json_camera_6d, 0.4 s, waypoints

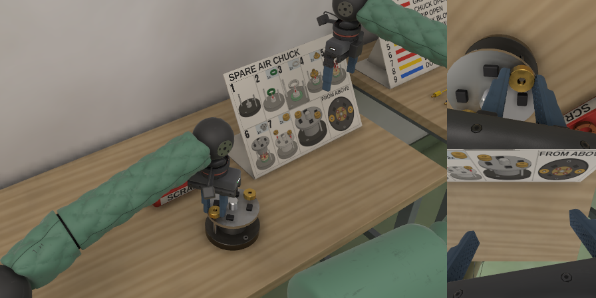R 308 -192 1397, 1 77 63, 67 -48 58, 110. L -20 139 1221, 1 77 63, -94 -21 26, 29. Camera 986, -1 -77 -64
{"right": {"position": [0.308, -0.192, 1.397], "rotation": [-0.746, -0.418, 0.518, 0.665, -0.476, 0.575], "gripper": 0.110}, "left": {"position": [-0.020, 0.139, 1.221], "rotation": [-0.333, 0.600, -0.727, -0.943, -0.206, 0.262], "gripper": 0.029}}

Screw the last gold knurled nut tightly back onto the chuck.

{"right": {"position": [0.308, -0.192, 1.397], "rotation": [-0.746, -0.419, 0.517, 0.665, -0.477, 0.575], "gripper": 0.110}, "left": {"position": [-0.020, 0.140, 1.221], "rotation": [-0.349, 0.595, -0.724, -0.937, -0.216, 0.275], "gripper": 0.043}}
